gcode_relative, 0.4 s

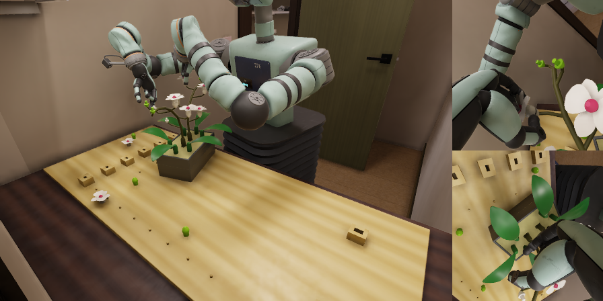R 520 -33 238, 42 72 -55, -72 -11 -69, 17, tips 13 19 105, 12 61 105, 6 36 62. L 356 -73 262, 10 -20 -97, 49 86 -13, 12, tips 14 -22 91, 14 -57 92, 6 -36 61. Base. Camera 759 692 474, -52 -70 -49, -80 61 -3

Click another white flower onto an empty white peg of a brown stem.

T1 G91 G1 X0.0 Y0.0 Z0.0 A0.0 B0.0 C0.0 S17.7
T2 G91 G1 X5.1 Y-1.8 Z0.9 A0.0 B0.0 C0.0 S16.9
T2 M100 (thumb) 1.0 0.9 -0.1
T2 M100 (index) 0.5 0.2 0.1
T2 M100 (middle) -1.0 0.4 1.1
